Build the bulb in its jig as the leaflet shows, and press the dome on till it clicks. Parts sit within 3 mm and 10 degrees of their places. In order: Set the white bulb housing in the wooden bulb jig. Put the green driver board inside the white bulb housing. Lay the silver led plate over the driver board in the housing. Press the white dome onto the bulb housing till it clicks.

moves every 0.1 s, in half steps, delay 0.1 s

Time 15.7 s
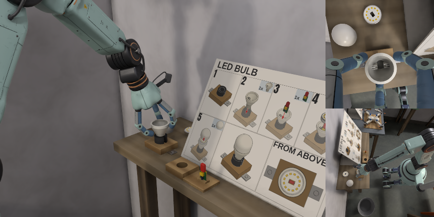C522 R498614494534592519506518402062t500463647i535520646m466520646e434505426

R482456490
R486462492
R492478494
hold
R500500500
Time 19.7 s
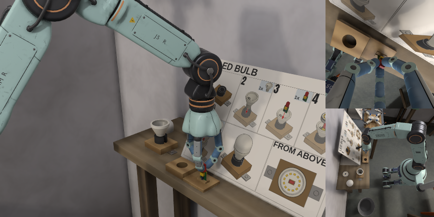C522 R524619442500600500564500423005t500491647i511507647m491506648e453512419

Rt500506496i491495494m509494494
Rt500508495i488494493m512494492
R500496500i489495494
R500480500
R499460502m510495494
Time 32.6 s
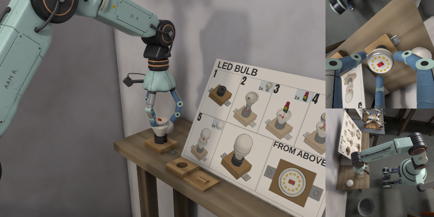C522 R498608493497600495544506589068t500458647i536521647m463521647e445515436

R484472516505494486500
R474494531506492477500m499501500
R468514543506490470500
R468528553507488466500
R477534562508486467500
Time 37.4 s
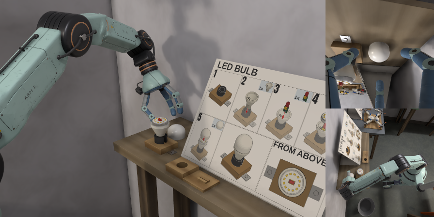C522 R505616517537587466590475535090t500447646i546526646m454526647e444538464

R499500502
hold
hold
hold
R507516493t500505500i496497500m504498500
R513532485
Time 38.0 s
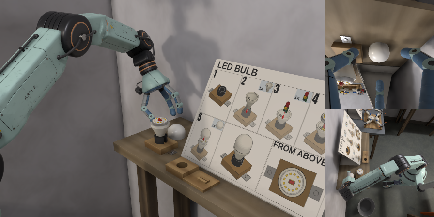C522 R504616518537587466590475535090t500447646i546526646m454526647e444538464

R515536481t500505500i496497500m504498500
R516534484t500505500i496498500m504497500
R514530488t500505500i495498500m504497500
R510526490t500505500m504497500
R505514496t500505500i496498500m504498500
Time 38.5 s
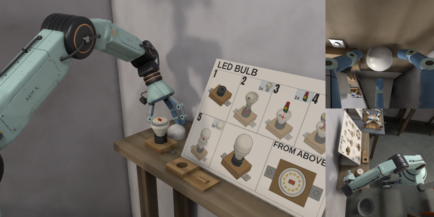C522 R508624514537587466590475535078t500454646i541523647m459524647e446540463

Rt500505500i496497500m505498500
Rt500505500i496497500m505498500
Rt500505500i496497500m504497500
Rt500505500i496498500m504497500
Rt500505500i496498500m505497500
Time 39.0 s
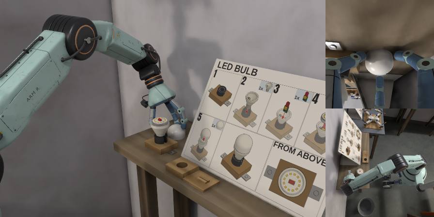C522 R509627513537587466590475535062t500462646i535520647m466520647e447540463

Rt500505500i496498500m505497500
Rt500505500i496498500m505498500
Rt500505500i496498500m505497500
Rt500501500i499500500m501499500
Rt500508497i489493496m512493496
Rt500516494i478487491m522487490
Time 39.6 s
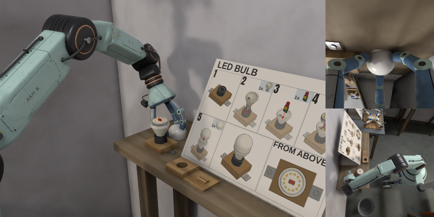C522 R509627513537587466590475535050t500469647i530517647m471517647e447540463

R500494500t500522490i472484486m528484485
R500472500500498500500t500521491i473485487m527484486
R497446500500494500500
R494424501500492500500
R494414498500488500500
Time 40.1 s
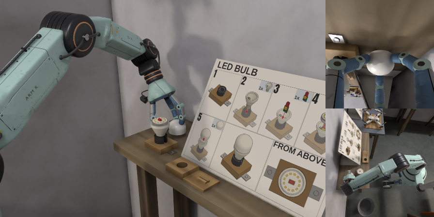C522 R509622513537587466590475536045t500471645i528516646m473516646e446537462

R489416488500480500500
R484426477500472500500
R478448468500468500500
R476470461500464500500
R475480458500464500500
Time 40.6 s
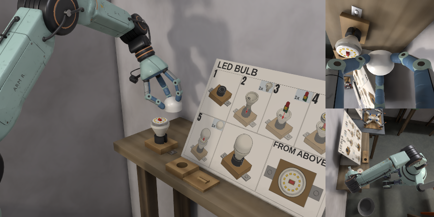C522 R505601509544587476580475555045t500471645i528516646m473516646e440521450

R475482458500462500500
R477482460500462500500
R477484460499464502500
R479484461499466502500
R481490465500470500500
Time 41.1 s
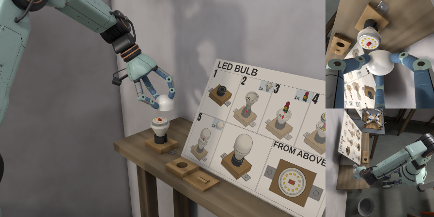C522 R499596499550586492556475579045t500471645i528516646m473516646e432507433

R487502476500476500500
R492512490500484503500
R498510499500492503500
R500502500
hold
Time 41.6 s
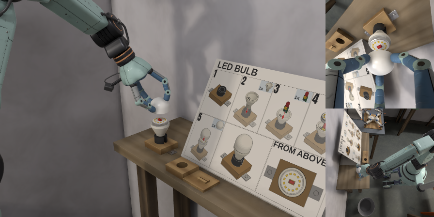C522 R496596494550587502540475588045t500471645i528516646m473516646e428502424

hold
R506518499500500510500t500519492i474487487
R509536497499500519500
R511534498498500520500
R507524500499500516500
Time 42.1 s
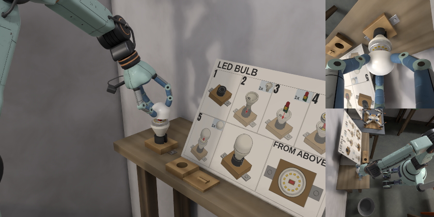C522 R497601493542591502542479588045t500471645i527516646m473515646e430503426

R497512500
R490506498
R487506498501500488500
R491512499500500478500
R493514500502500480500
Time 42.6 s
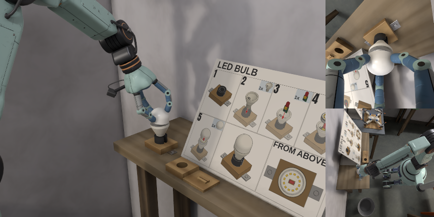C522 R496604493540592501542480588045t500471645i527516646m472515646e431504427

R497512500501500484500
hold
R500504500500500497500i476486489m528485486
hold
R500502500
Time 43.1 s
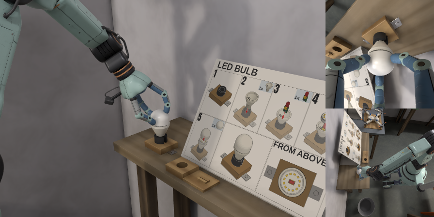C522 R495606493551586502539474588045t500471645i527516646m472515646e430504427

hold
hold
R500506500
R500512500
R501514498
R501518498
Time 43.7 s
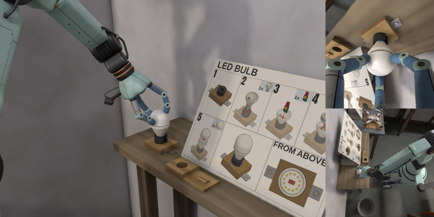C522 R495606493551586502539474588045t500472645i527517646m472516646e430504428

R503522500
R503524500i476484488m528484487
R503524500
R503520500
R503512500
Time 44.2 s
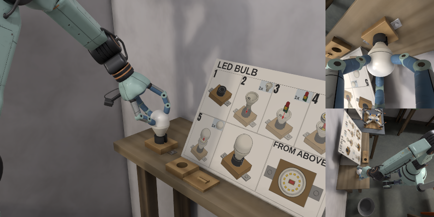C522 R495607493552585503539473588045t500473644i526518645m471517646e430504428

R503504500
R503496500
R501492498
R500492500
Rt500519492i475486488m526485487
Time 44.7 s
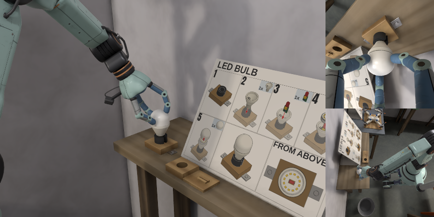C522 R495606493551586502539474588045t500471645i527516645m472516646e430504427

R500498500
hold
hold
R500504500
R500510500
hold
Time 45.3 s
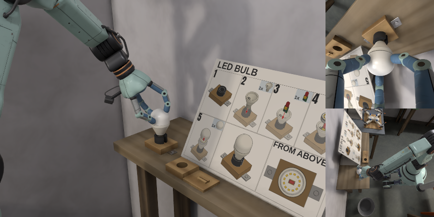C522 R495606493551586502539474588045t500471645i526516645m472515646e430504427

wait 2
Rt500515494i481489492m521489491
R500500500t500505498i493496498m507496498
Rt500499500i501500500m499500500
R498498499t500497500i503501500m498501500
Rt500495500i504502500m496502500
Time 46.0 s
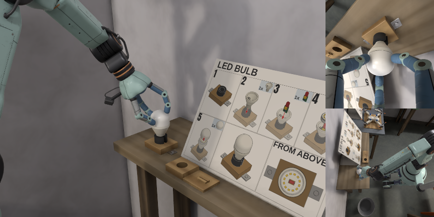C522 R495606493551586502539475588049t500470645i528518646m470516647e430504428

R496494499t500483501i514507500m487508500
R487480501t500484501
R478464500i510504501m492506500
R474450499m498502500
R472440498
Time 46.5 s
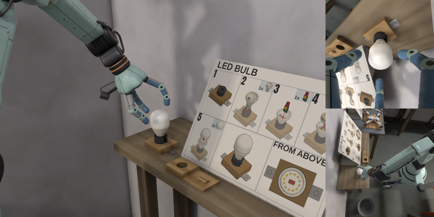C522 R492601493551586502539474588079t500453646i541524646m458524647e428502425

R476438500
R481442499
R486452500
R490466500
R494482501
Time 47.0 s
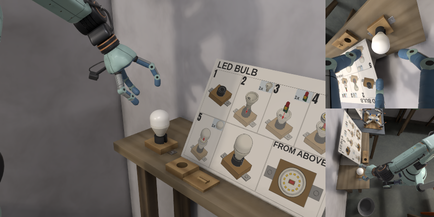C522 R486586493551586502539474588080t500452646i542524647m458524647e423499417

hold
R500500500
hold
hold
hold
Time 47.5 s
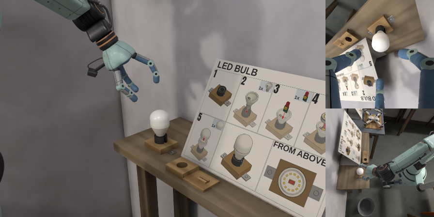C522 R486584493551586502540475588080t500452646i542524647m458524647e423499416

hold
hold
hold
hold
hold
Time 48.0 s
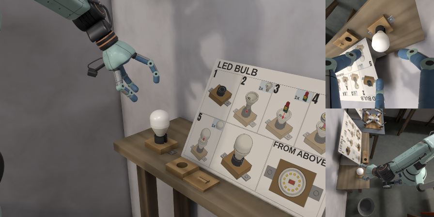C522 R486584493551586502540475588080t500452646i542524647m458524647e423499416

done
